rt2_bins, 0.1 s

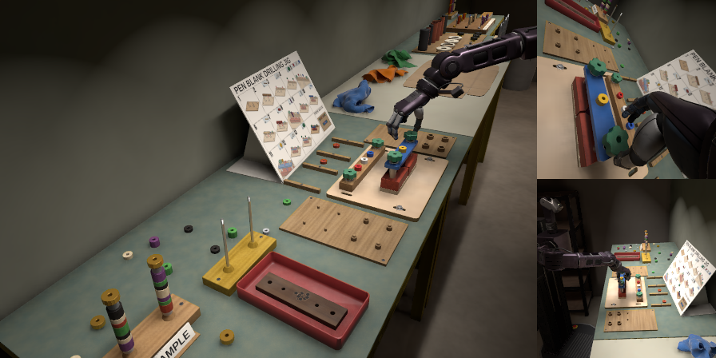R 526 -86 106, 0 0 -100, 52 86 0, 50, tips 3 8 104, 20 70 105, 5 70 105, -8 33 55, -18 33 50. Base. Camera -29 862 588, 67 -55 -51, -65 -76 -5

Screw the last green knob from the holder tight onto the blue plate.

0 126 133 128 128 128 135 74 129 128 128 128 128 128 128 128 128 128 128 128 128 128 128 128 128 128
